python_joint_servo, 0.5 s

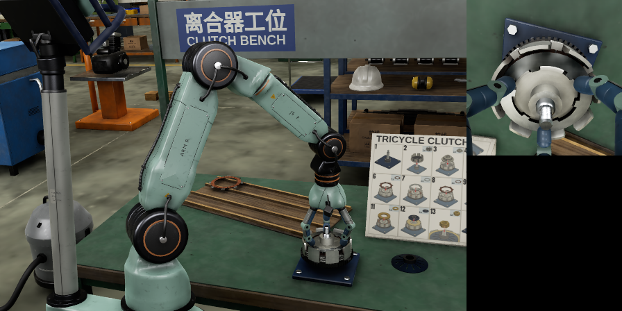R joints 49 14 115 11 45 -130, 264 -315 92, 0 0 -100, 29 96 0, 73, tips 0 -44 146, 39 22 146, -39 22 147. Torso joints 205. Base. Camera -947 -559 772, 87 35 -34, 35 -93 -7
arm.servo_j([0.854, 0.242, 2.007, 0.195, 0.788, -2.261])
arm.gripper.move(0.073)
arm.move_thumb(0.000, -0.044, 0.146)
arm.move_index(0.039, 0.022, 0.146)
arm.move_middle(-0.039, 0.022, 0.147)
torso.move(0.205)
base.move(0.000, 0.000, 0.000)

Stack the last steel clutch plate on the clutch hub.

arm.servo_j([0.863, 0.229, 2.002, 0.192, 0.806, -2.256])
arm.gripper.move(0.074)
arm.move_thumb(0.000, -0.046, 0.146)
arm.move_index(0.038, 0.023, 0.147)
arm.move_middle(-0.039, 0.022, 0.146)
